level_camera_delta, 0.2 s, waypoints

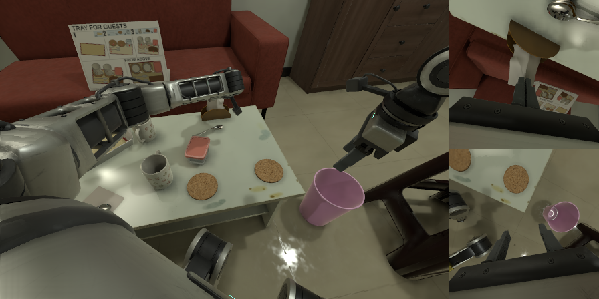R 274 300 250, -13 99 11, 66 0 75, 60. L -33 373 632, -27 62 74, -92 7 -39, 2. Base. Head 28 48. Camera 500, 0 74 67, 100 0 0

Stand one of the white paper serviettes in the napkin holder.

R500500500501500501501 L498516500500499501499 B500500500 E499500
